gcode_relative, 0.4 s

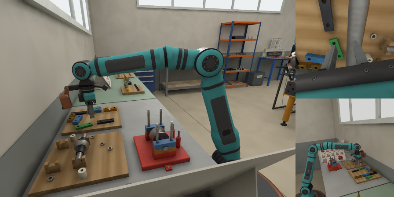R 773 -198 950, 0 0 -100, -25 97 0, 38. Base. Camera 667 551 1282, -23 -91 -34, -97 25 -1

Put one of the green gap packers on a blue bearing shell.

G91 G1 X33.1 Y-21.1 Z-27.4 A0.2 B-0.1 C1.7 S37.5
